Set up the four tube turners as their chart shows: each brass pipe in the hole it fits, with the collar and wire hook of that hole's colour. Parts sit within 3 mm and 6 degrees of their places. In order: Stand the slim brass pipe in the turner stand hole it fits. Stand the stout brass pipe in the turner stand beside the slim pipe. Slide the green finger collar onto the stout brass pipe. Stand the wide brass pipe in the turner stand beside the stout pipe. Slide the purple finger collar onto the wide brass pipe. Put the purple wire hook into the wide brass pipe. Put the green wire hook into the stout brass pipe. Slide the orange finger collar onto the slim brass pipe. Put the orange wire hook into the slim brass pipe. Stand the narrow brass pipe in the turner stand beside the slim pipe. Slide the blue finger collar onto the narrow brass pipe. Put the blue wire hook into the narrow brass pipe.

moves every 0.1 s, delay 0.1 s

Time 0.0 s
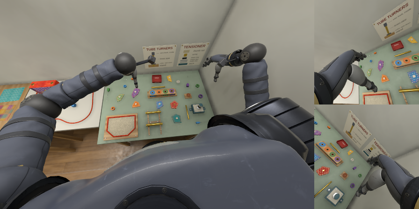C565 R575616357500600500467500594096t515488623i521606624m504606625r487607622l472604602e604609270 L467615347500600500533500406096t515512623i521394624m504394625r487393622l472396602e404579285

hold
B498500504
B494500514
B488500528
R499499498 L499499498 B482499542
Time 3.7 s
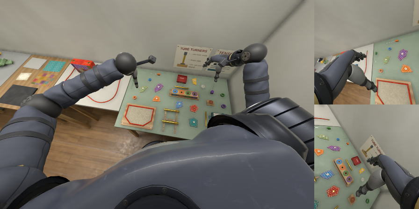C565 R576615357500600500467500594096t515488623i521606624m504606625r487607622l472604602e603609273 L467615347500600500533500406096t515512623i521394624m504394625r487393622l472396602e403579283

B500500441
R498500501 B500500451
B500500464
B500500479
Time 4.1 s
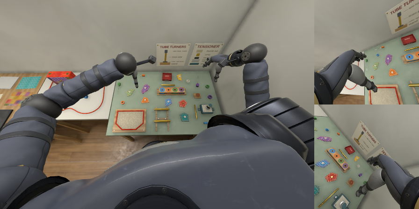C565 R576616357500600500467500594096t515488623i521606624m504606625r487607622l472604602e603609271 L467615347500600500533500406096t515512623i521394624m504394625r487393622l472396602e404579284

R498499500 L498500499
R497500501
hold
L499500500
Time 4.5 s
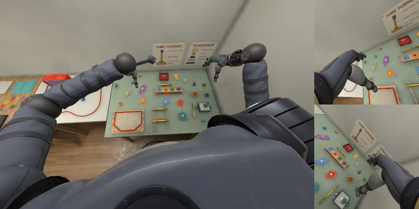C565 R575616357500600500467500594096t515488623i521606624m504606625r487607622l472604602e604609270 L467615347500600500533500406096t515512623i521394624m504394625r487393622l472396602e405579285

hold
hold
Rt502501500i500501500
Rt524515503i501509496m500505499r500501500
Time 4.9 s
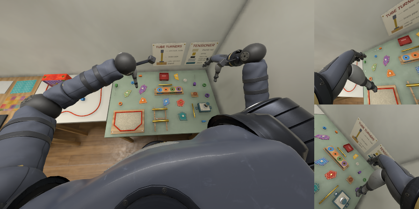C565 R575616357500600500467500594096t515488623i521606624m504606625r487607622l472604602e604609270 L467615347500600500533500406096t515512623i521394624m504394625r487393622l472396602e404579285

Rt552545494i502520490m500517497r499510496l499503498
Rt558573475i505535476m500530490r498521491l496505496
Rt530589456i505532475m500537481r496525486l491512490
Rt494574457i503518483m501529481r496526482l489518483
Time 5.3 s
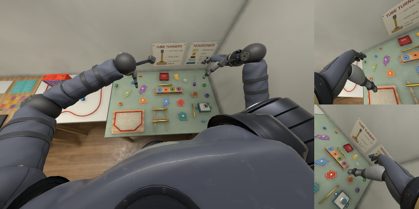C565 R576616357500600500467500594074t575542611i524632609m504630619r486622616l470606601e604609270 L467615347500600500533500406096t515512623i521394624m504394625r487393622l472396602e404579285

Rt480545473m501515488
Rt484518490i500500499m500503497r499505496l496505495
Rt493501501i496487512m499487510r500495504l499502498
Rt493484510i491456525m499444521r501469517l501487510
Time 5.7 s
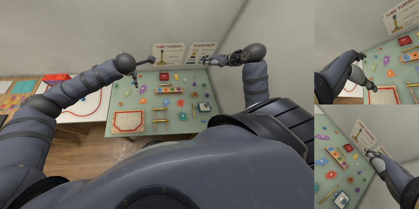C565 R575616357500600500467500594029t561601576i526639602m504650605r483641602l461620589e604609270 L467615347500600500533500406096t515512623i521394624m504394625r487393622l472396602e404579285

Rt486470512i491427524m501405496r504422508l507450515
Rt475458505i496426512m502411463r507408469l514424491
Rt469459494i499453500m502450453r506434451l514435462
Rt479472494i500481497m501486471r503477456l514471455
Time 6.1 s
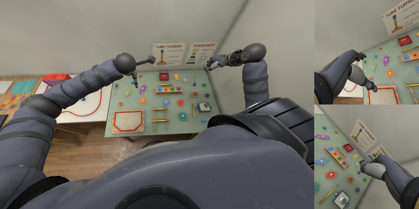C565 R575616357500600500467500594000t540567587i517563628m505549595r488549597l467551596e604609270 L467615347500600500533500406096t515512623i521394624m504394625r487393622l472396602e404579285

Rt487485495
Rt495495499i500498500m500499495r500500493l501500493
R499501501t497497498i501495498l500500498
R497505503
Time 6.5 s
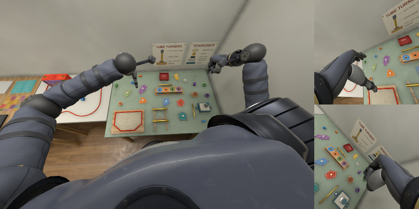C565 R575616357500600500467500594000t522545581i516552626m506544576r490540567l478539561e604609270 L467615347500600500533500406096t515512623i521394624m504394625r487393622l472396602e404579285

R494511505t499499499
R490518509
R486525513i500502501
R482533518500501500500
